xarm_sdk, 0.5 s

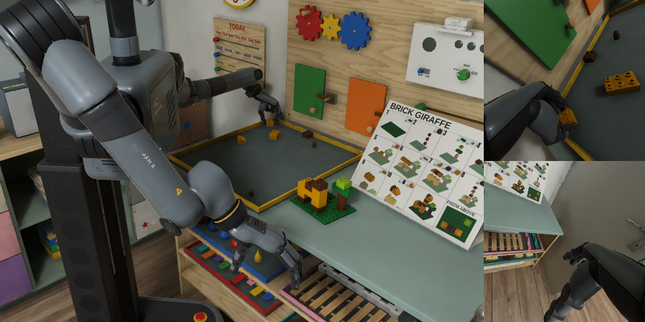R 395 -315 871, 0 0 -100, 100 0 0, 96, tips 17 -13 122, 29 106 123, 6 107 125, -18 107 121. L 338 782 726, 0 1 -100, -96 -27 0, 25, tips 16 -26 123, 25 -68 124, 6 -68 124, -13 -40 59. Base. Camera 438 -987 1464, -11 88 -47, 99 12 -1
right.set_servo_cartesian([395.2, -315.1, 871.1, -180.0, 0.0, 90.0])
right.set_gripper_position(850)
right.move_thumb(16.8, -12.7, 121.9)
right.move_index(29.1, 106.0, 123.5)
right.move_middle(5.6, 107.0, 124.6)
right.move_ring(-18.0, 106.8, 121.1)
left.set_servo_cartesian([337.9, 782.2, 725.9, -179.8, 0.6, -74.5])
left.set_gripper_position(221)
left.move_thumb(16.3, -26.3, 123.1)
left.move_index(25.4, -67.6, 124.1)
left.move_middle(5.6, -67.9, 124.3)
left.move_ring(-13.3, -40.2, 59.5)
base.move(0.0, 0.0, 0.0)

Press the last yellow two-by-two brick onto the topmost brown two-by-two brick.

right.set_servo_cartesian([395.2, -315.2, 871.1, -180.0, 0.0, 90.0])
left.set_servo_cartesian([356.7, 721.6, 786.6, -179.8, 0.6, -74.5])
left.set_gripper_position(92)
left.move_thumb(21.6, -64.9, 105.3)
left.move_index(23.4, -48.3, 117.5)
left.move_middle(5.6, -46.9, 115.3)
left.move_ring(-13.3, -42.0, 56.4)
base.move(0.1, 0.0, 0.0)
